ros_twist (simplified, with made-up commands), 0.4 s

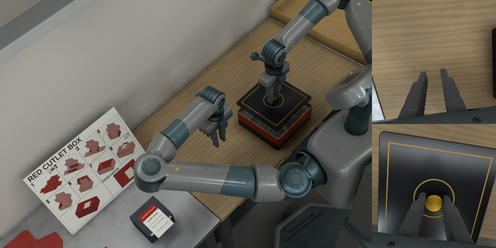R 460 -30 1010, 1 -1 -100, 16 -99 1, 31. L 436 261 1008, 0 0 -100, 16 -99 0, 26. Base. Camera -387 722 2419, 55 -23 -80, -56 -81 -15

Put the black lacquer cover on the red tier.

right_twist: {linear: {x: -0.015, y: 0.012, z: -0.008}, angular: {x: 0.00, y: 0.00, z: 0.00}}
right_gripper: {position: 0.022}
left_twist: {linear: {x: 0.000, y: 0.000, z: 0.000}, angular: {x: 0.00, y: 0.00, z: 0.00}}
left_gripper: {position: 0.026}
cmd_vel: {linear: {x: 0.000, y: 0.000}, angular: {z: 0.000}}
